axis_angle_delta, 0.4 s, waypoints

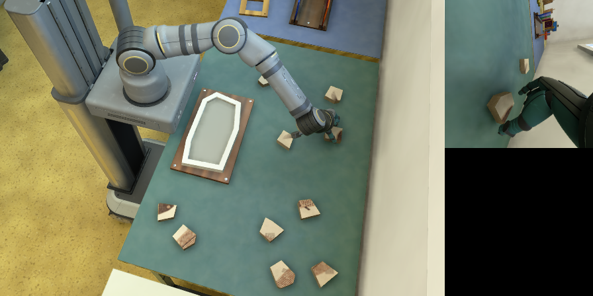R 661 69 37, 58 0 -81, 1 100 0, 47, tips 13 -1 105, 13 80 106, 5 37 62. Base. Camera 479 -628 1025, -13 47 -87, 96 27 0

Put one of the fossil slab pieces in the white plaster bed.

position: 0.0 0.2 -0.6; rotation: -0.08 0.07 -0.99 0.5; gripper: 4.7; thumb: 0.0 0.0 0.0; index: 0.0 0.0 0.0; middle: 0.0 0.0 0.0
